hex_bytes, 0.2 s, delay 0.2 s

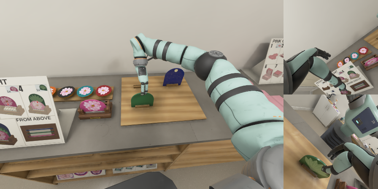R 20 396 396, 0 100 0, 10 0 -100, 31, tips 13 18 105, 18 61 105, 3 62 105. L -341 46 233, 0 100 0, 31 0 -95, 81, tips 13 10 103, 18 -89 104, 3 -90 105. Base. Head -18 42. Camera 542, 2 74 68, 100 -3 0

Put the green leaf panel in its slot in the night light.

8057FB8A1800800800CF480285B7E77F37C57F18007F67F3800800800800800800000800800800800800800800800800800800800800800
